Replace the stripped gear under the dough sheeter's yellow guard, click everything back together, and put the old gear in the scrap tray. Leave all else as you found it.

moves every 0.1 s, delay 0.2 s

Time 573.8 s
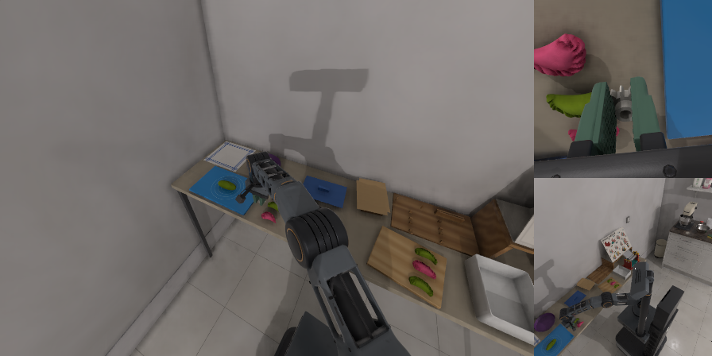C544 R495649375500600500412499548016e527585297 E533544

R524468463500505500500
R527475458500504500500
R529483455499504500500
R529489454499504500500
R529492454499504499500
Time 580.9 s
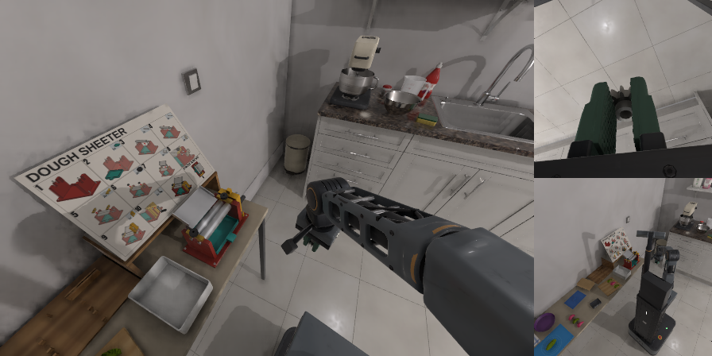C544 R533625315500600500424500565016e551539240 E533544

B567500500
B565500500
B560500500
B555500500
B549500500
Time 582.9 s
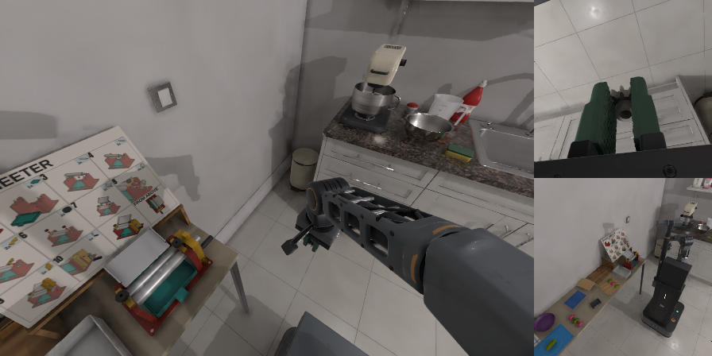C544 R533625315500600500423500564016e551539240 E533544

B514501567
B515501571
R499500500 B515501574
B516502578
B517502581
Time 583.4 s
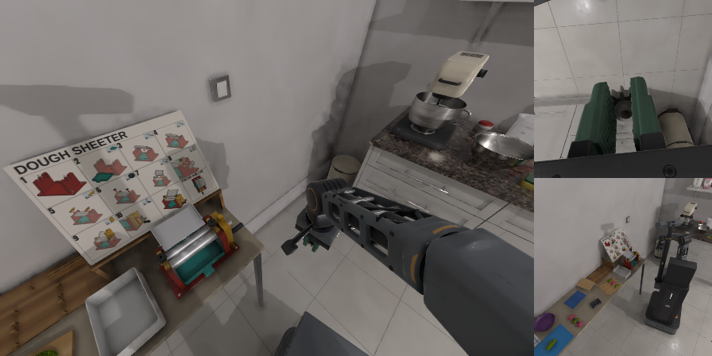C544 R533625315500600500423500564016e551539240 E533544

B517502582
B517502581
B517502582
B517502584
B517502581
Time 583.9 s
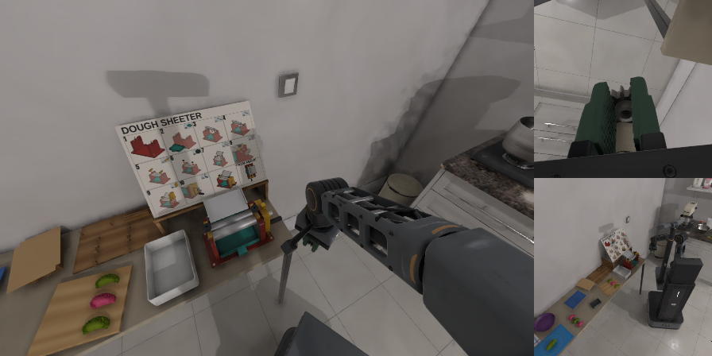C544 R533625315500600500423500564016e551539240 E533544

B517502581
B516502578
B515502574
B515502571
B514502566
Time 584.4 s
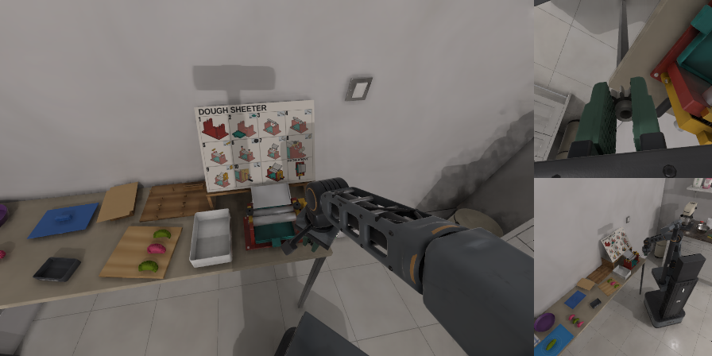C544 R533625315500600500423500564016e551539241 E533544

B512501560
B511501555
B510501550
R501500500 B509501545
B507501537
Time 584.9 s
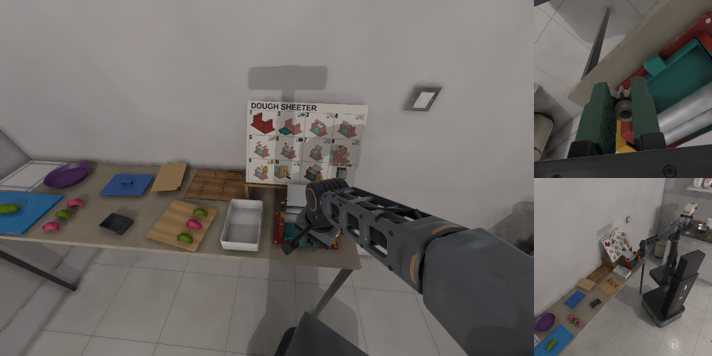C544 R533625315500600500423500564016e551539240 E533544

B505501529
B504501523
B503501515
R501500500 B501501508
hold
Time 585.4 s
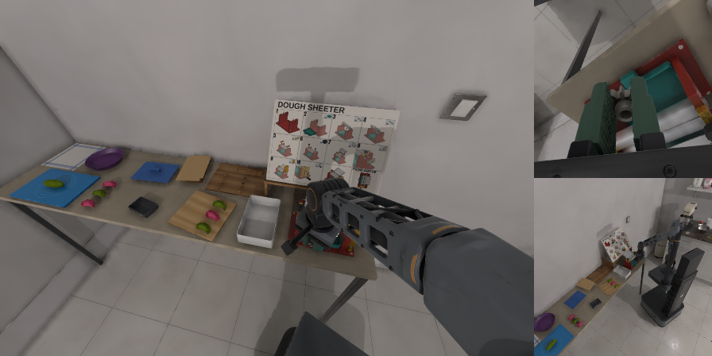C544 R533625315500600500423500564016e551539240 E533544

hold
hold
R493504503 B500500500
R485510507500499500500
R476517512500498500500
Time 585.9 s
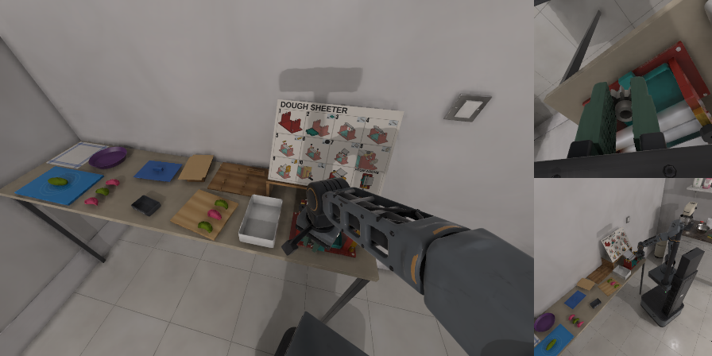C544 R532626315500600500423500564016e550539241 E533544

R469523515500497500500
R471531516
R477538516500498501500
R487543515
R494544512
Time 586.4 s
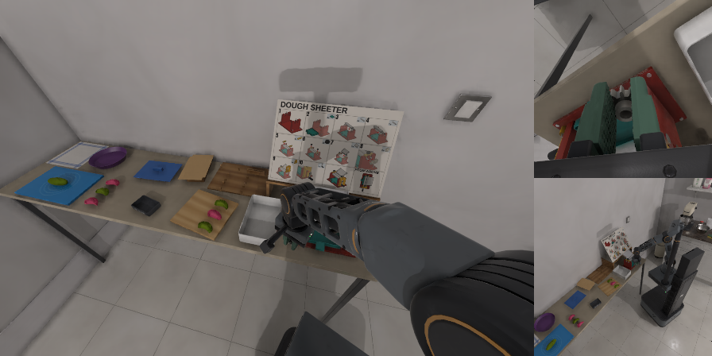C544 R519640323500600500421500561016e543543257 E533544

R499542508
R500535504
R500527501
R500520500
R501513500
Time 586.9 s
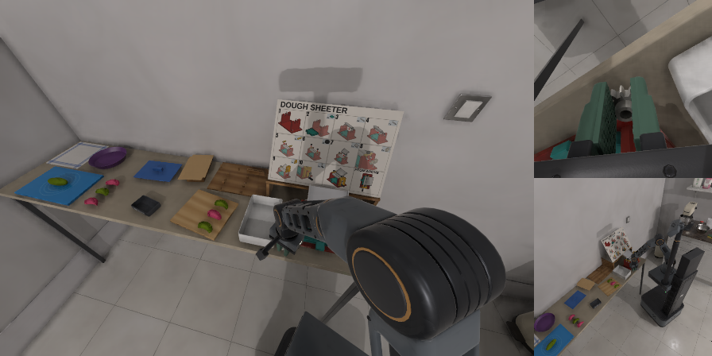C544 R517661327500600500421500561016e538551271 E533544

R501508500
R500504500
hold
hold
R500501500500500500515
R500500500500500500512
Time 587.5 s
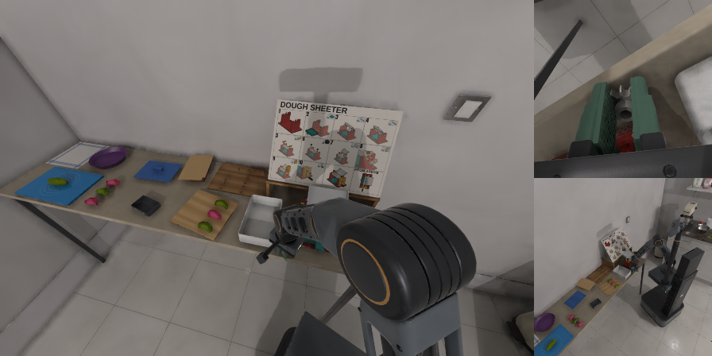C544 R517664327500600500421500561016e537552273 E533544

hold
hold
hold
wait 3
R500490500500500500512
R501479500
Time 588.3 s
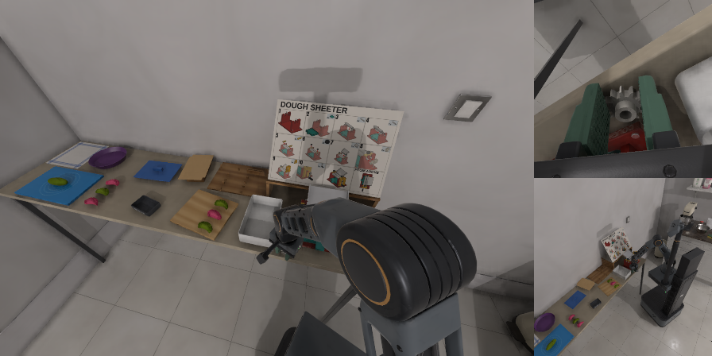C544 R517664327500600500421500561028e537552273 E533544

R505466497
R511457494
R520456489500501501500
R527459487499503502500
R534465489499507505500
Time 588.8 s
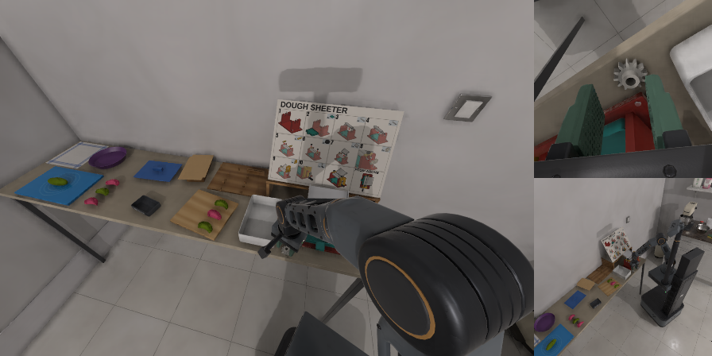C544 R520648325499600500421499561040e543545260 E533544

R539470492498511509500
R545478495498517514500
R547484499498521518500
R547488501497522519500
R547488502497522519500
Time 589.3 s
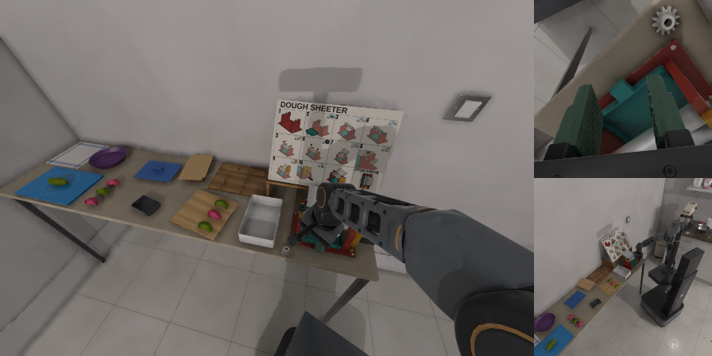C544 R541632320482598500436488576040e553540247 E533544

R546489502497522519500
R545491503497521520500
R543494505497519522500
R541496506497518524500
R537499506497516525500
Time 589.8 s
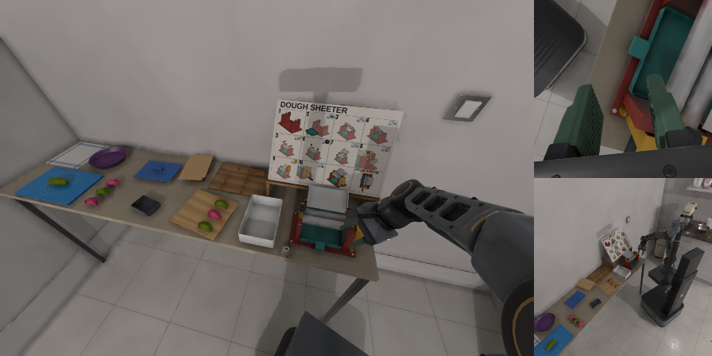C544 R565626321448585509478476595040e563542251 E533544

R535501507497514525500
R533503508497513526500
R531505509497512527500
R528508510498510528500
R523511510498508528500
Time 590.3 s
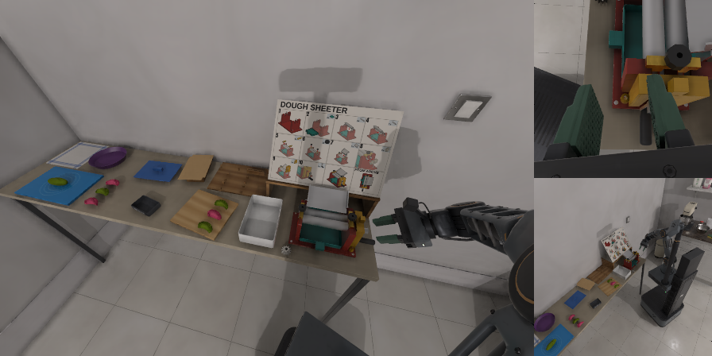C544 R585626325419553524516481597040e583551263 E533544

R518513510498505528500
R514515510499503527500
R509513508500502522500
R505509505500501515500
R503504503500501507500
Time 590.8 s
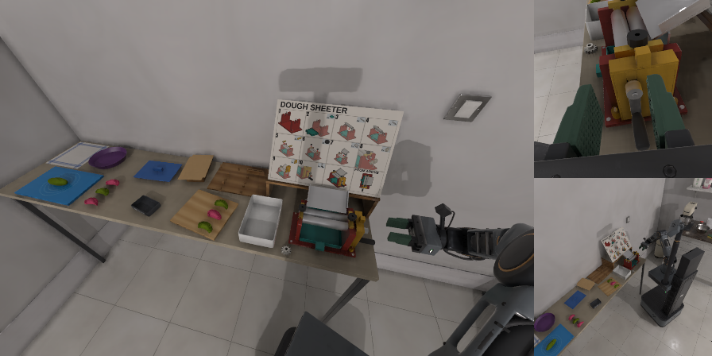C544 R596633330406509532532497595040e599570274 E533544

hold
R500500500500500500500
hold
R499501500500500500490
R495505501500498500500
R490510503500497500500
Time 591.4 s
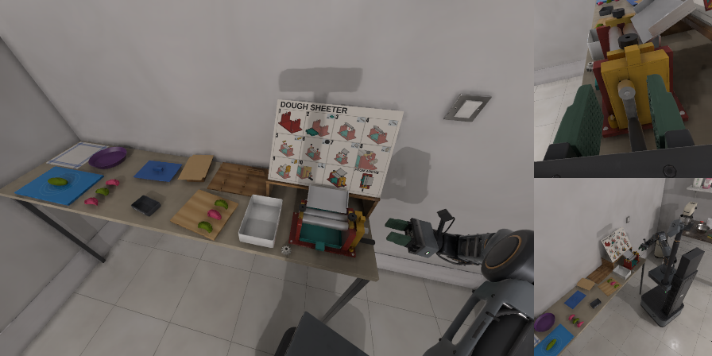C544 R597634331406500533533500594040e601573275 E533544

R483515506500495500500
R478518506500493500500
R477516506500494500500
R479511506500496500500
R483506504
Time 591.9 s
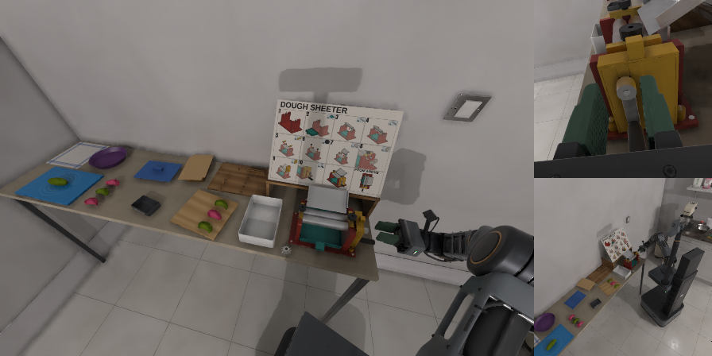C544 R589641334403499524524500597030e599578281 E533544

R487503503
R493500501
hold
hold
R500500500
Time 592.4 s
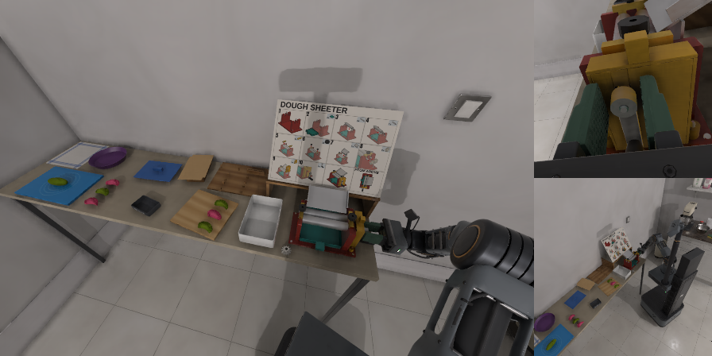C544 R582643335402499522522500598030e597578283 E533544

R500500500500500500470
hold
hold
hold
hold
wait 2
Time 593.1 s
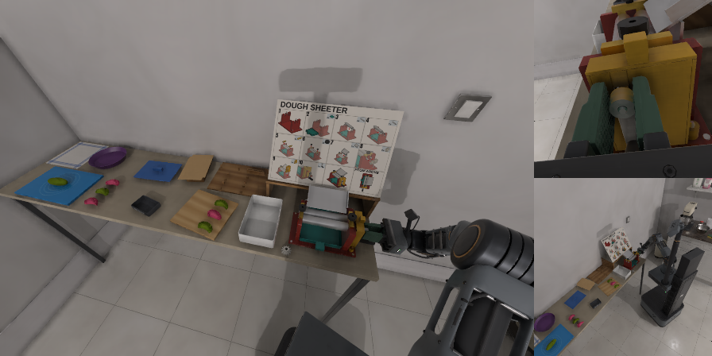C544 R582643336403500522522500597019e597578283 E533544

hold
R506500498
R512500497
R518499495
R519497493500500499500
R518493489499500495500
R516489486498500490500
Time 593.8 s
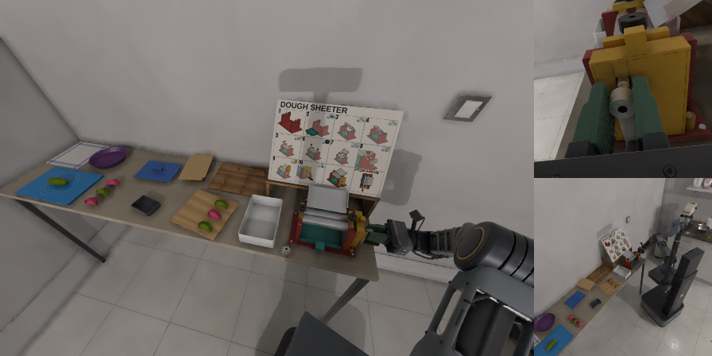C544 R587643334402500522522500598019e599579282 E533544

R507488485496500486500
R498489487495500483500
R495490488496499482500
R494490488496499482500
R494490488495500482500
